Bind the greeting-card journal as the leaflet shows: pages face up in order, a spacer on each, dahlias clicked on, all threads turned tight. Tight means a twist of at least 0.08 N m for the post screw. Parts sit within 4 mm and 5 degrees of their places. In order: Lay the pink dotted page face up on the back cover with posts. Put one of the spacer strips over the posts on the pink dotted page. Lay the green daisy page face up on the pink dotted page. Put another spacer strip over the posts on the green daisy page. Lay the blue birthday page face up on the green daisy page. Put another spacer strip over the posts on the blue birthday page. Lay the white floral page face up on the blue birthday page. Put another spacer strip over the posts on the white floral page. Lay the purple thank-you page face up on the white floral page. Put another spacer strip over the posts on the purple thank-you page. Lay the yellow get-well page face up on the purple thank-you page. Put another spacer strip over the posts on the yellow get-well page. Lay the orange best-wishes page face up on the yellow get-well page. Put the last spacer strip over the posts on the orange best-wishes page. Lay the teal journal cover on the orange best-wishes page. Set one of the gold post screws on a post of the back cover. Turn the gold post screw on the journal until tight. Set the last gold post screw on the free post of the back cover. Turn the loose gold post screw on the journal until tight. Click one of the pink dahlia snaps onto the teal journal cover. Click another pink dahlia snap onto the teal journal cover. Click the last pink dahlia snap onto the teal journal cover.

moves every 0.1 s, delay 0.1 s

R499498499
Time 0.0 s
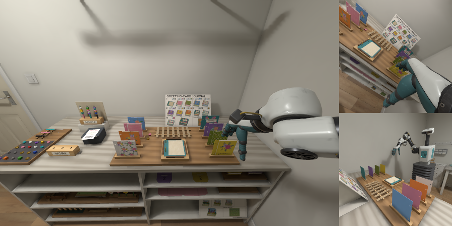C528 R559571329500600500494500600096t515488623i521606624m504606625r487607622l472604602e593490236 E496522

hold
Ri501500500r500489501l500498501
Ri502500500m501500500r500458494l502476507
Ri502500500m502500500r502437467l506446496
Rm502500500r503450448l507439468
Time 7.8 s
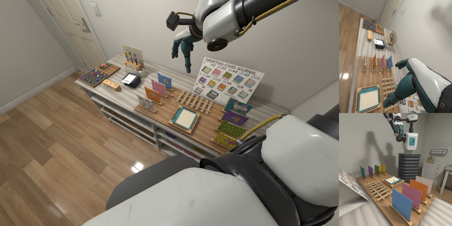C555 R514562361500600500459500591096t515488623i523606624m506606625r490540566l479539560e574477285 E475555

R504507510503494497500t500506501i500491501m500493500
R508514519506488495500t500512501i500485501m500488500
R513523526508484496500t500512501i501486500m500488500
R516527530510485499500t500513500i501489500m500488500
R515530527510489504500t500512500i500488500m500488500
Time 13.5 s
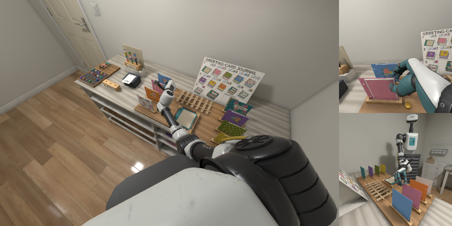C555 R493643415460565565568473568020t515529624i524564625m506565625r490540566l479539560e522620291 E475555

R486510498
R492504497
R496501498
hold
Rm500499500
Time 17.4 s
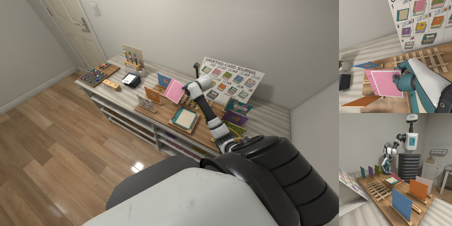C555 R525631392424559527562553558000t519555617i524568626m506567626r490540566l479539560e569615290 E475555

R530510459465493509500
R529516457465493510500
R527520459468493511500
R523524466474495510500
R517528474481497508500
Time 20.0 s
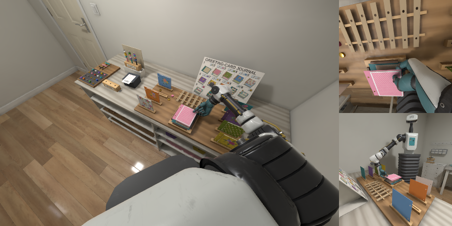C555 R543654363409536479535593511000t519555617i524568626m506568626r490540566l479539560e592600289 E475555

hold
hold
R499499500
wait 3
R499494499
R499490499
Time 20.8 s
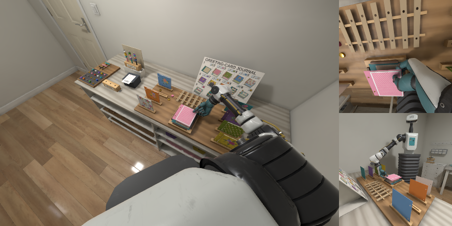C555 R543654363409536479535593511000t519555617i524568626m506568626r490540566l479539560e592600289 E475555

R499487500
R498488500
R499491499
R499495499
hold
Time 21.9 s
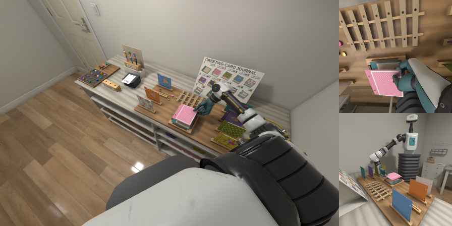C555 R543650363410537478536593509000t519555617i524568626m506568626r490540566l479539560e593598290 E475555

R499505499
R499505499
R499505499
R499503500
hold
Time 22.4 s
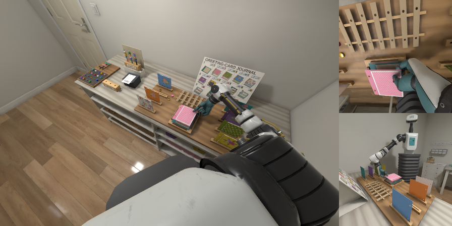C555 R543653363410537478536593509000t519555617i524568626m506568626r490540566l479539560e591600290 E475555

hold
hold
R499504499499500499500
R498509499498500496500
R497508500495500492500
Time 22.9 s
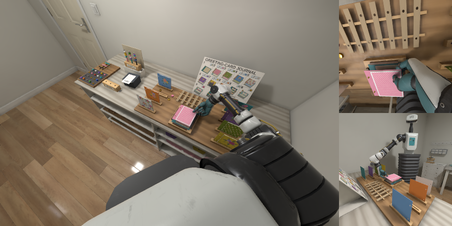C555 R543655363410537478536593509000t519555617i524568626m506568626r490540566l479539560e590601290 E475555

R495503502494500489500
R496500502495500491500
hold
R499498499
hold
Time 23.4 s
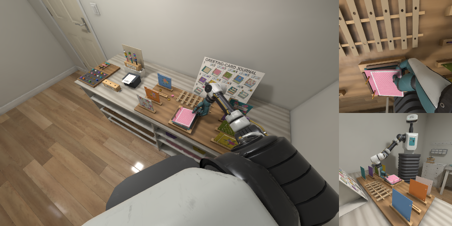C555 R542657364415546475547588502000t518555617i524568626m506568626r490540566l479539560e583606293 E475555

hold
Rt498488504i500499500m500499500
Rt499487504i500499500m500499500
Rt499487504i500501500m500501500
Rt499487503i500501500m500501500
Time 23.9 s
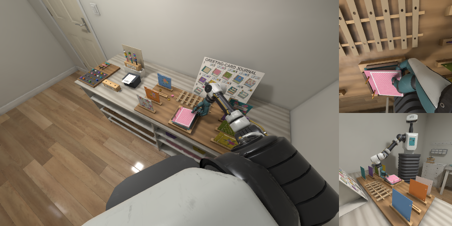C555 R542657364415546475547588503007t517546620i524567626m506567626r490540566l479539560e583606293 E475555

Rt498488502
Rt498493501
hold
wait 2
R505499491
R510499482
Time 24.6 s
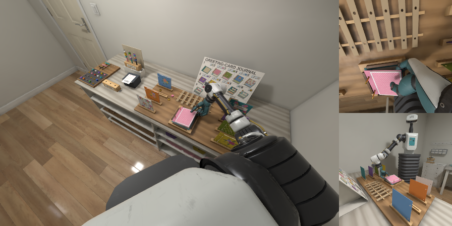C555 R542657364415546475547588503020t515534622i524569626m506568626r490540566l479539560e583606293 E475555

R514499476
R514497475
R513493477
R511487479
R508478484t500499501
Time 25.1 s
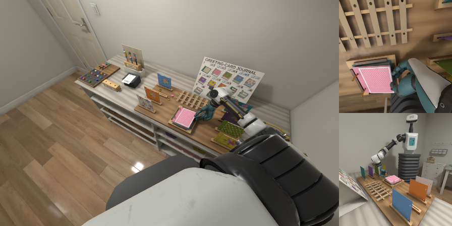C555 R547657354415546475547588503020t515534623i524569626m506568626r490540566l479539560e596598286 E475555

R505473489t499497501
R502479495t499497501
Rt499497501
R499497499
hold
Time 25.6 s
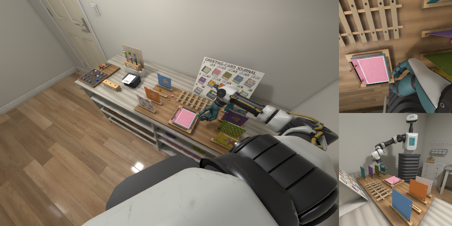C555 R550649349415546475547588503023t514531624i524569626m506568626r490540566l479539560e607581286 E475555

hold
hold
R504499505507492500500t501497500i500498499m500498499
R508500512514482501500
R513500519521472502500m500499499
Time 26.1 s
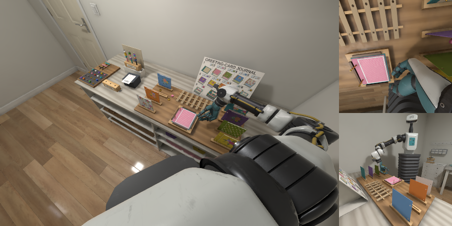C555 R550648350415546474546588506024t514529624i524568626m506568626r490540566l479539560e607581286 E475555

R515500523525466502500
R517500526529462502500
R517500527531460501500
R516500526531459500500
R516500526531458499500
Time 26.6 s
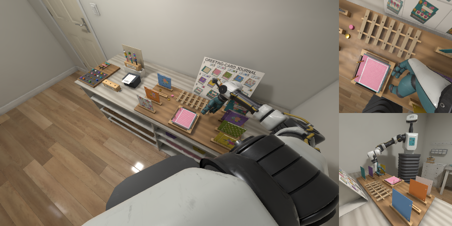C555 R559650360435560453525575561025t515527624i524566625m506567625r490540566l479539560e603586288 E475555

R516501526531458499500
R515501525530458498500
R515502524530459497500
R515502523530458496500
R515504523531458495500
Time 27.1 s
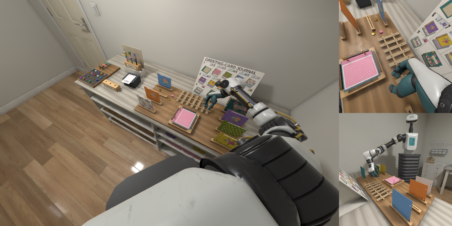C555 R568652372470585456471536589025t515526624i524567625m506567625r490540566l479539560e598590292 E475555

R514506521530459495500
R514511520529461494500
R513515517527464494500
R509522512520474496500
R505524506511486497500
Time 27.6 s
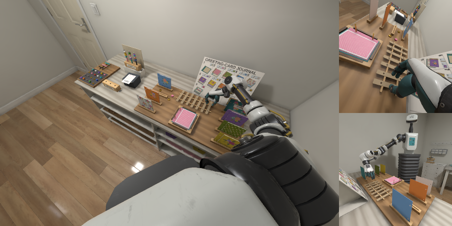C555 R577657384497599490421504561025t515526624i524567625m506567625r490540566l479539560e592593297 E475555

R500517501504495499500
R499506499
R499499499
hold
hold
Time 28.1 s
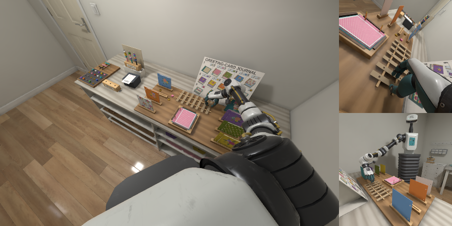C555 R578664386500600500414500551025t515526624i524567625m506567625r490540566l479539560e588596300 E475555

hold
R501504497
R502511495
R502514495
R500512497
R500506499501499499500
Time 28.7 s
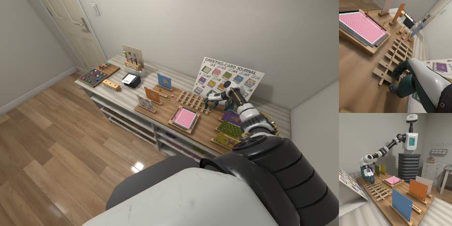C555 R579668385500600500414500551025t515526624i524567625m506567625r490540566l479539560e586597300 E475555

R499502499
hold
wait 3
R499498498
hold
hold
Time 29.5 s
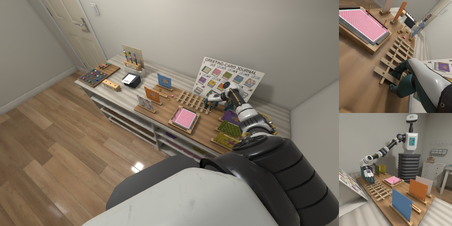C555 R579670385500600501414500550025t515526624i524567625m506567625r490540566l479539560e585598301 E475555

R499497498
hold
hold
Rt500505500i500495500m500495500
R499499499499501500500
Ri500495500m500495500
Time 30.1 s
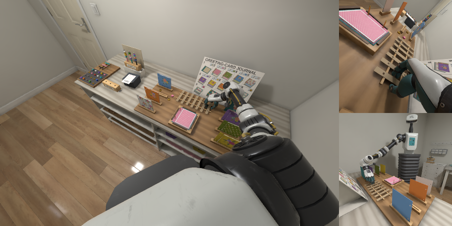C555 R579670385500600501414500550023t515527624i524566625m506566625r490540566l479539560e586598300 E475555

Rt500504500i500495500m500495500
Rt500499500i500495500m500495500
Rt500503499i500498499m500499499l500500499
Rt501510497i499497498m500498498r500500498l500500498
R499496498t502518495i499496498m500496497r500500497l501500497
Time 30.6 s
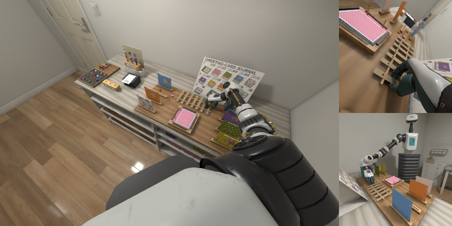C555 R579670385500600500414500551016t515529625i524559626m506560626r490540566l479539560e585598301 E475555

R499486499i499494498m500494497r500500497
R498475499i499492497m499493497r500500497l501501497
R488466496499499499500r500500497
R475464493497498498500r500500497l500500498
R456466489495497496500i498492498r500500497l500500498
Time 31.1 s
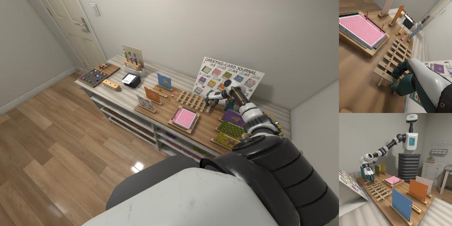C555 R578663384501600499414501551013t515532624i524560625m506561625r490540562l479540556e590595298 E475555

R442471486494498495500
R433476483494498495500r500501497l500501498
R432479481496499496500
R431481480498500496500
R431483478t501514495r499501499l500501498
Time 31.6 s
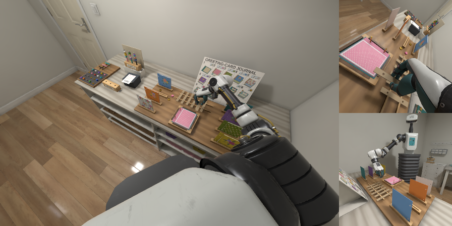C555 R552650378508599491413511547013t515532624i523561626m506561625r490541558l479541553e586601295 E475555

R432486476501501498500
R436491476502502499500
R447501479502502499500r500501499
R460512484502502500500
R478521490
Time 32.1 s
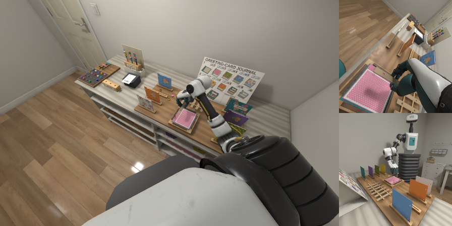C555 R522646368511599493414513550013t515532624i523560626m506561625r490542556l478541551e564617291 E475555

R491524495
R499516499
hold
hold
hold
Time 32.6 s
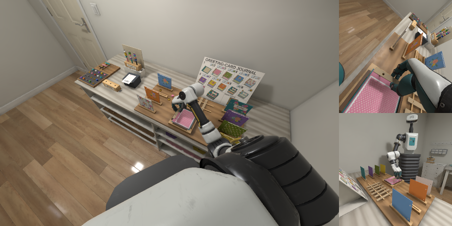C555 R517654366511599494415513551013t515532624i523560626m506561625r490542556l478541551e556622286 E475555

R497501500
R497503500501501500500
R497503500
R499503499
R499503499
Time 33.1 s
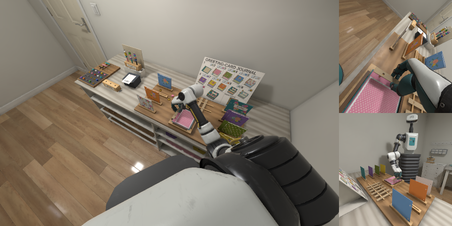C555 R516655367511599494415512551013t515532624i523560626m506561625r490542556l478541551e555622285 E475555

R500504499
hold
hold
hold
R499500500
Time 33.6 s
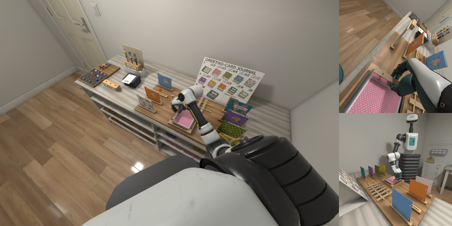C555 R516657367511599494415512551013t515532624i523560625m506561625r490542556l478541551e555622285 E475555

R499501500
R498502500t500514496r500501500
R499502500
hold
hold
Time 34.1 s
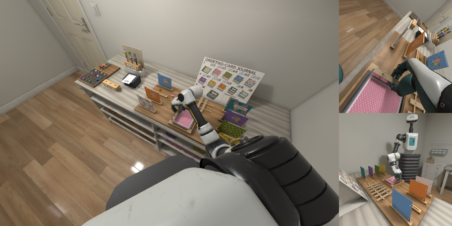C555 R516658367511599494415512551013t514532624i523560625m506560625r490543556l478541551e554623285 E475555

R499499499
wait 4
R499499500
hold
hold
hold
R499498498499500499500
Rt501515495m500495498
R500498499
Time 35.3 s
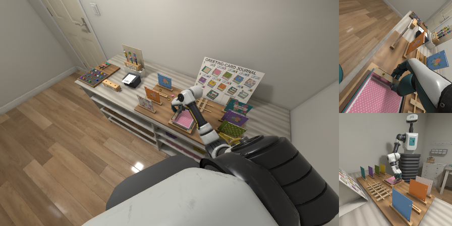C555 R516658367511599494415513551013t514532624i523560625m506560625r490543556l478541551e554623285 E475555

R501499501
R500502501
R500506499
R499508498
R500508498
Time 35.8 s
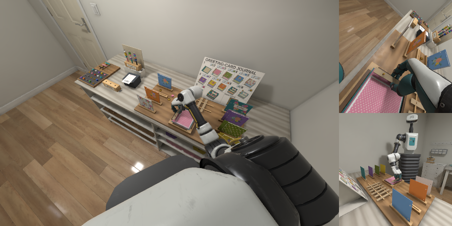C555 R516659367512599493415513551013t514532624i523560625m506561625r490543556l478541551e554623285 E475555

R499505499
hold
hold
hold
Rt502514496i499492497m500494498
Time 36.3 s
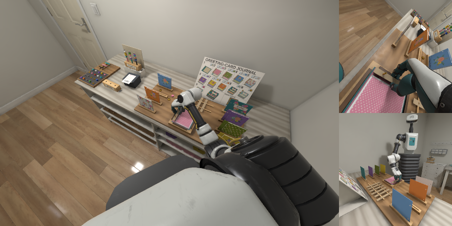C555 R516662367512599493415513551013t514532624i523560625m506561625r490543556l478541551e553623284 E475555

Rt502511497i499494498m500495498
Rt500504499i500498499m500498499
Rt500499500i500501500m500501500
Rt500497500i500503500m500503500
Rt500495500i500505500m500505500
Rt500495500i500507500m500505500r500498503l500499503
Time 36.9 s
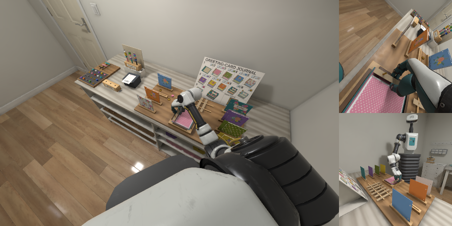C555 R516662367512599493415513551017t514530624i523562625m506562625r490543556l478541551e553623284 E475555

Rt500497500i500505500r500499503
Rt501499500r500498507l501498506
Rr500500504l500499503
Ri501501500r500500504
R500497499r500500502l500500502
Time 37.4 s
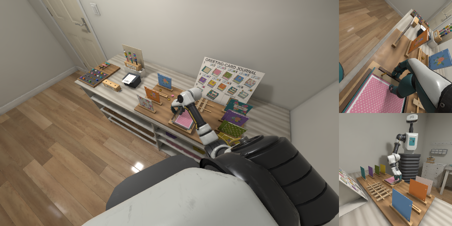C555 R516662367512599493415513551027t515526624i523567625m506567625r490541562l479539556e553623285 E475555

R500486499r500500502
R499473500501501501500
R497461503501505504500r500499501l501500502
R496454506501511509500i500499500r500499501
R495445510502523517500r500499501
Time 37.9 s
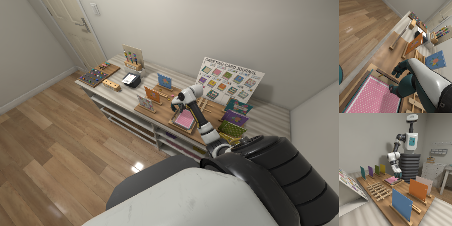C555 R516654367510599494416511553027t515526624i524568625m506567625r490541565l478539558e556622286 E475555

R494438514502532524500
R495439514501535528500
R495447512500530527500
R497466506500519518500
hold
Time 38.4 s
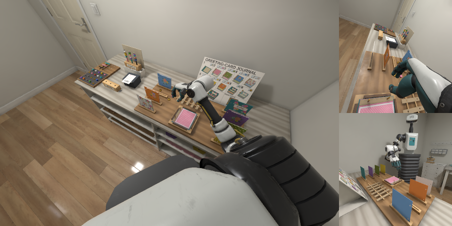C555 R512628374472596501449485585027t515526624i524567625m506567625r490540566l479539559e571616287 E475555

R498497500500502502500
hold
hold
B500500498
B500500490
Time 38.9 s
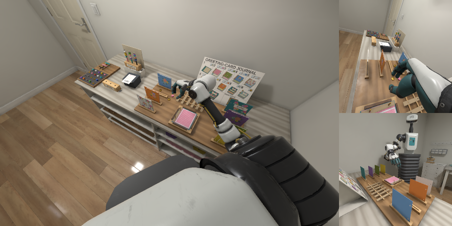C555 R512624374465594503457481588027t515526624i524567625m506567625r490540566l479539559e574615286 E475555

B500500479
B501500468
B501500458
B501500448
B501500440
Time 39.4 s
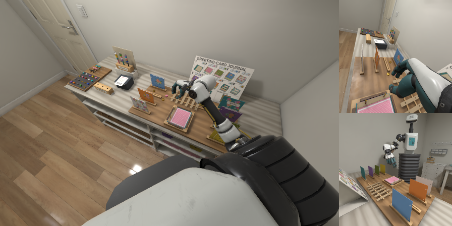C555 R512624374465594503457481588027t515526624i524567625m506567625r490540566l479539559e574615286 E475555

B502500431
B502500426
B502501421
B502501418
B502500417
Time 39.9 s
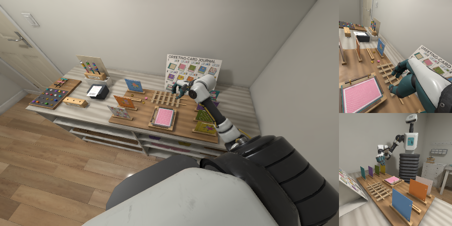C555 R512624374465594503457481588027t515526624i524567625m506567625r490540566l479539559e574615286 E475555

B502500418
B501500420
B501500423
B502500428
B502500433
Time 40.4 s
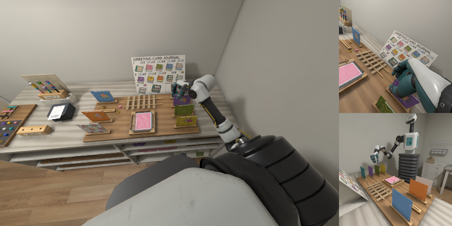C555 R512624374465594503457481588027t515526624i524567625m506567625r490540566l479539559e574615286 E475555

B501500441
B501500450
B501501461
B501500471
B500500482
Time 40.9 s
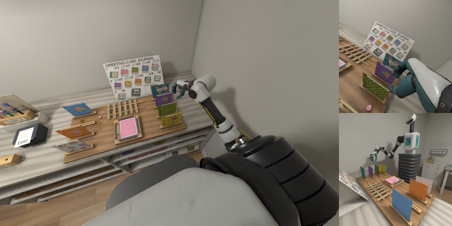C555 R512624374465594503457481588027t515526624i524567625m506567625r490540566l479539559e574615286 E475555

hold
hold
hold
R499499499500501501500
R500503499499505506500
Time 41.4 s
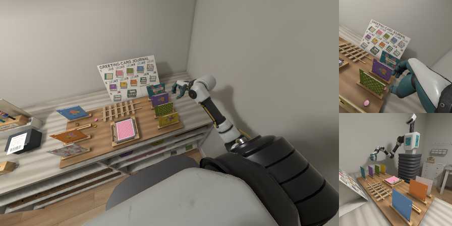C555 R512624374465594503457481588027t515526624i524567625m506567625r490540566l479539559e574615286 E475555

R501508498498510513500
R501515499498514521500
R500519500499515525500
R496523501500513522500
R493522502501510517500
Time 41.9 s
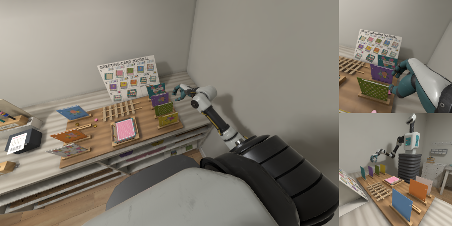C555 R511630375442581510480474594027t515526624i524567625m506567625r490540566l479539559e579615278 E475555

R493515502501505510500
R496506501500502504500
hold
hold
hold
